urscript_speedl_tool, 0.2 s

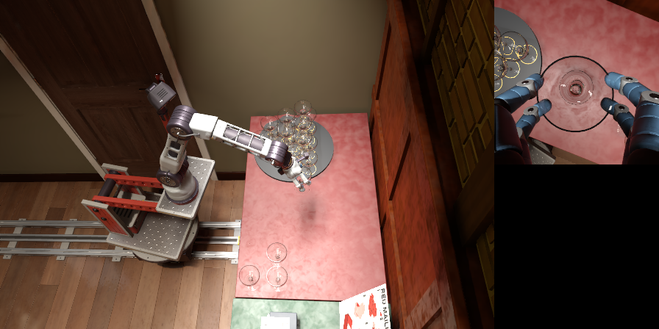R 26 1543 965, 35 93 12, 33 0 -94, 75, tips 19 -48 147, 18 43 147, -18 41 147, -18 -43 147. Base. Camera 1852, -11 82 56, 99 13 0

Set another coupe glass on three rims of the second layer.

speedl(in_tool([0.107, -0.204, -0.059, 0.14, -0.01, -0.32]), a=5)
rq_move(133)
set_thumb([0.000, 0.000, 0.000])
set_index([0.000, 0.000, 0.000])
set_middle([0.000, 0.000, 0.000])
set_ring([0.000, 0.000, 0.000])
set_base([0.000, 0.000, 0.00])
